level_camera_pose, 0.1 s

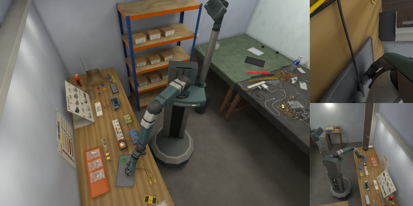R -231 1306 453, -66 76 -1, 2 0 -100, 9, tips 18 27 106, 18 60 107, 7 44 68. Base. Camera 1311, 0 75 67, 100 0 0
R442826363434576499502500400009t500500500i500500500m500500500 B500500500

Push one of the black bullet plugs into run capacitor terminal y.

R442827363434575499502500400007t500502500
